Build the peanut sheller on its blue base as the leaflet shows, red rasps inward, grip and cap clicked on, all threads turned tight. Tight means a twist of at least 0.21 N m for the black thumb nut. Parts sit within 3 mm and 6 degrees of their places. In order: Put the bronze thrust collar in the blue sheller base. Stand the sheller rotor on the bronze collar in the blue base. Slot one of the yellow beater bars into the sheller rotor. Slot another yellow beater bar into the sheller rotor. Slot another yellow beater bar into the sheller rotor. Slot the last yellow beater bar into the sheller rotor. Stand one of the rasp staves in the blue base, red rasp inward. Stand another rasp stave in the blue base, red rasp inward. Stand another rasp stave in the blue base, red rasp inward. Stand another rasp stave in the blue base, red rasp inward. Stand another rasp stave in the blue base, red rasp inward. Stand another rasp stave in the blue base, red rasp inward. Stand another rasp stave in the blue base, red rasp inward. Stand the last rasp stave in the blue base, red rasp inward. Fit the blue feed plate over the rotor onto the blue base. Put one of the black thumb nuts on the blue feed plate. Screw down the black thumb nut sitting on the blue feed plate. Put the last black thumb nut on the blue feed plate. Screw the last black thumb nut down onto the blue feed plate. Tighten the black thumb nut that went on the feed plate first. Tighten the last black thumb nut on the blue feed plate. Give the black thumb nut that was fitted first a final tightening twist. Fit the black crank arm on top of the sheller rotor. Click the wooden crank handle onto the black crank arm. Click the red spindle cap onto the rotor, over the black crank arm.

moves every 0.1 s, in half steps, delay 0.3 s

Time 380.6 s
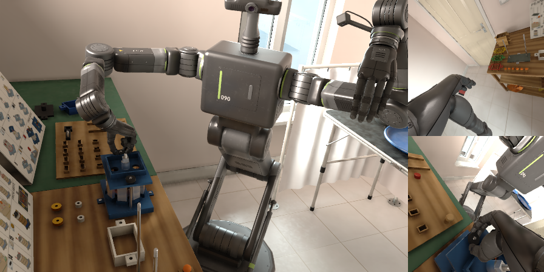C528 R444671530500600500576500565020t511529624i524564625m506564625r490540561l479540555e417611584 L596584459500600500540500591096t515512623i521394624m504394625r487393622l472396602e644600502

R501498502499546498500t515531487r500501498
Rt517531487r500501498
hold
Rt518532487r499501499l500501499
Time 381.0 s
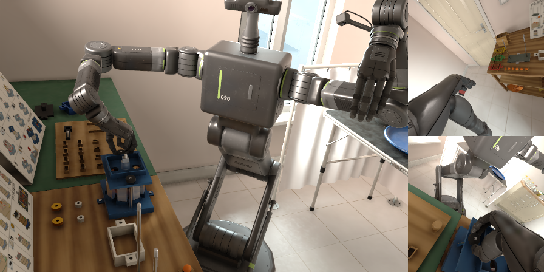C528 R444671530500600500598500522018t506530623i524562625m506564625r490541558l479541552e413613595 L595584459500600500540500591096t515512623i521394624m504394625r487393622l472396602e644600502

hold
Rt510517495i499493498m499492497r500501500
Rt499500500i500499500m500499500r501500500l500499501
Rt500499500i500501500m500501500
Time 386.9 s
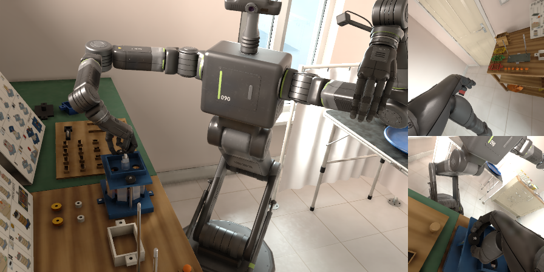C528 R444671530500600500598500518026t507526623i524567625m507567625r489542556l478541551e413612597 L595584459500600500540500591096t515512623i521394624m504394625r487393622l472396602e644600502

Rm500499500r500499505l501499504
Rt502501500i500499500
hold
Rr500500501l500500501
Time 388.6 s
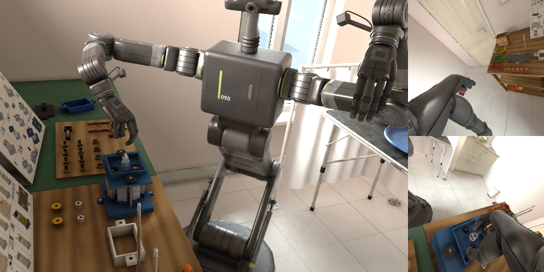C528 R448652520499600501579501438038t515520624i524573625m507573625r490540566l479539560e412606607 L595584459500600500540500591096t515512623i521394624m504394625r487393622l472396602e644600502

R514504466498582501500
R514510466499582503500
R515510463499586503500e511486433
R515512463498590501500
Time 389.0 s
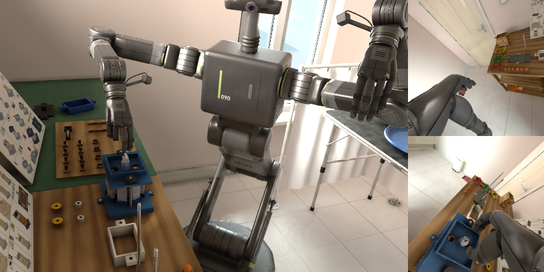C528 R451652512500600501527500404038t515520624i524573625m507573625r490540566l479539560e413602608 L596584459500600500540500591096t515512623i521394624m504394625r487393622l472396602e644599502

R516516461500596500500
R516518459500598500500
R516522459501598502500e556482373
R514526461499594503500e563494380
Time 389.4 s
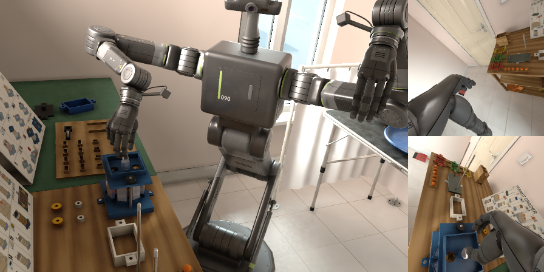C528 R454655505500600500468500405038t515520624i524573625m507573625r490540566l479539560e415599595 L596584459500600500540500592096t515512623i521394624m504394625r487393622l472396602e644600502

R514530468499580503500e563494399
R511534477500562500500e552502423
R505522490500534500500
R500512500
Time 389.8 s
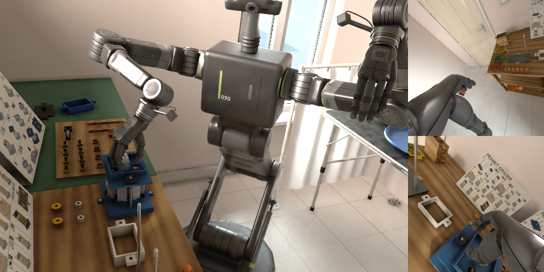C528 R457660496500600500416500445038t515520624i524573625m507573625r490540566l479539560e425596572 L596585459500600500540500591096t515512623i521394624m504394625r487393622l472396602e644599502

R497506505
R497504503500500500500
hold
hold
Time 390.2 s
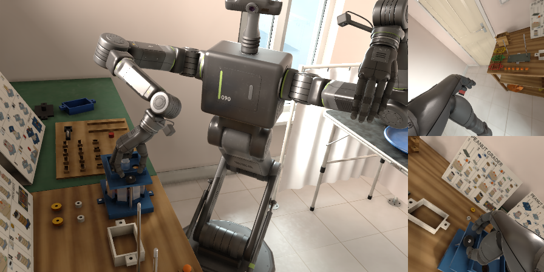C528 R458664494500600500407500464038t515520624i524573625m507573625r490540566l479539560e432596562 L596584459500600500540500591096t515512623i521394624m504394625r487393622l472396602e644599502

hold
hold
R499500504
R499510504t500502500m500499500
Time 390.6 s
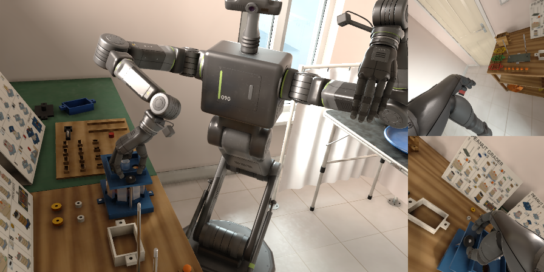C528 R458665494500600500407500464038t515520624i524573625m507573625r490540566l479539560e432597561 L596584459500600500540500591096t515512623i521394624m504394625r487393622l472396602e644600502

R499522504t500507499i499497500m500497499r500500499l500500499
R499526503500498500500t500501500i499500500m500499500r499500500l501500500
R499524503t500506499i500497500m500497499r500500499l500500499
R499514504t500497501i500500501m500501501r500500501l500500501
R499504504500500500500i501500500
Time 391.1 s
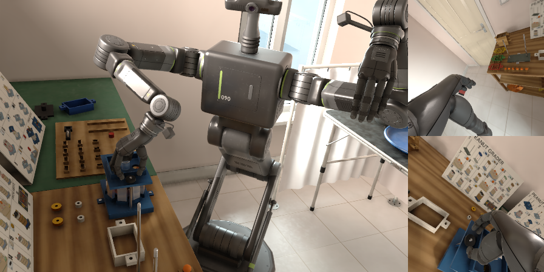C528 R458667494500600500407500464036t515522624i524573625m507572625r490540566l479539560e432598561 L596584459500600500540500591096t515512623i521394624m504394625r487393622l472396602e644600502

hold
Rt500499500
hold
hold
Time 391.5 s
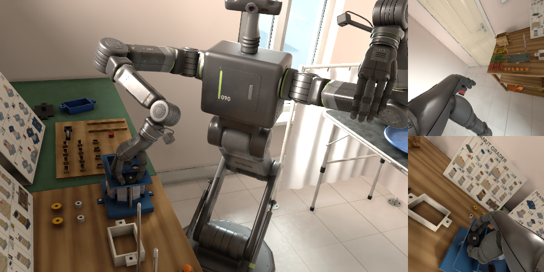C528 R458670494500600500407500464034t515523624i524572626m507572625r490540566l478539560e431600560 L596584459500600500540500591096t515512623i521394624m504394625r487393622l472396602e644600502

hold
R499498503500482500500
R499498503500452500500
R499498503500428500500e462494555
R499498503500420500500
R499498503500436500500
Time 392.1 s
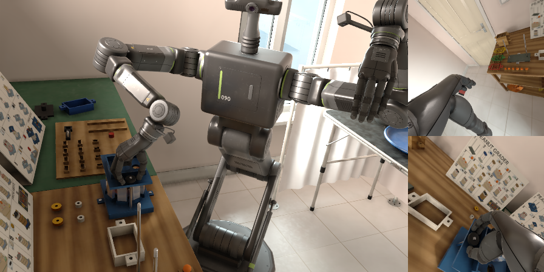C528 R458670494500600501410500456035t515522624i524572625m507572626r490540566l478539560e431600561 L596585459500600500540500591096t515512623i521394624m504394625r487393622l472396602e644600502

R499498503499466498500
R501498502
hold
Rt500505500i500496500m500494500
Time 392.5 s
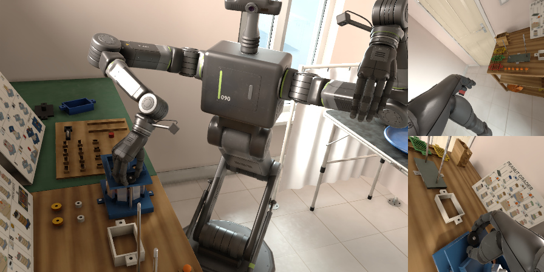C528 R458670494499600501440500420035t515522624i524572625m507572626r490540566l478539560e424600571 L595584459500600500540500591096t515512623i521394624m504394625r487393622l472396602e644600502

hold
Rt500505500i500496500m500494500
Rt500504500i500496500m500494500
Rt499500500i500496500m500494500
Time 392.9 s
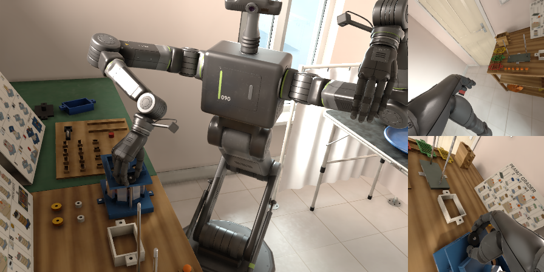C528 R458670494500600501442501419031t515524624i524570625m507570626r490540566l478539560e423600573 L596584459500600500540500591096t515512623i521394624m504394625r487393622l472396602e644600502

Rt500499500i500496500m500499499
Rt500502499i499500500m500497499
Rt501516496i499495499m499492497r500500498l501500498
Rt502528491i498489497m499486495r500500497l501500497
Rt504534486i498484494m499482492
R499498503500506500500r500500497l501500497
